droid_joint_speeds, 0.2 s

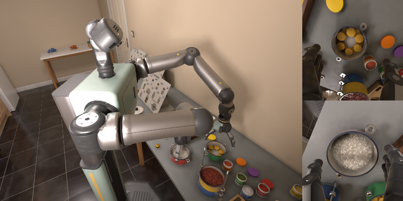R joints 89 -12 -118 93 -62 -2 120, 362 112 849, -1 0 -100, 26 97 0, 126, tips 0 -76 145, 23 74 147, 0 74 147, -23 74 146. L joints 102 19 -127 83 -58 14 -50, 590 147 918, 1 0 -100, 90 -43 1, 126, tips 0 76 145, 23 -74 146, 0 -74 147, -23 -74 147. Torso joints 800. Base. Camera 336 -572 1665, -16 82 -55, 99 14 -7

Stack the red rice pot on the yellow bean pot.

[-0.21, -0.01, -0.04, -0.16, 0.00, -0.13, -0.13, 0.00, 0.000, 0.000, 0.000, 0.000, 0.000, 0.000, 0.000, 0.000, 0.000, 0.000, 0.000, 0.000, 0.01, 0.01, 0.00, 0.01, 0.00, 0.00, 0.00, 0.00, 0.000, 0.000, 0.000, 0.000, 0.000, 0.000, 0.000, 0.000, 0.000, 0.000, 0.000, 0.000, -0.003, 0.000, 0.000, 0.00]
